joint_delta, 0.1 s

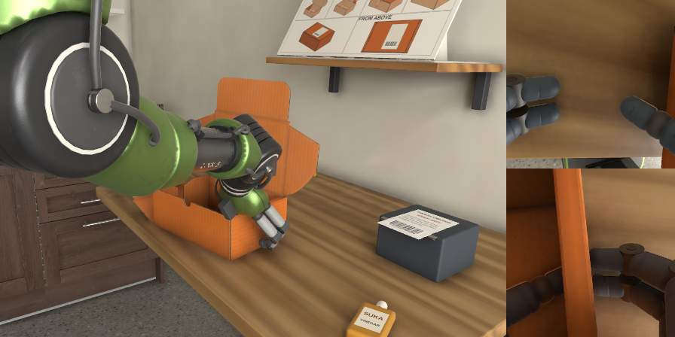R joints -14 -13 93 37 -47 79, 472 -105 810, 50 -10 -86, -9 -99 6, 5, tips 0 -16 128, 12 6 130, -12 6 130. L joints 27 4 75 56 -101 50, 483 265 825, 28 -32 -91, -14 -95 29, 44, tips 0 31 129, 12 -30 131, -12 -30 131. Torso joints 736. Base. Camera -99 -521 1135, 76 60 -26, 63 -78 3

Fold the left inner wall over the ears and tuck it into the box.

R484499485478538511495t500506496i500495497m500495498 L466490524574476547501t500500500i500499501m500499501 B500500500
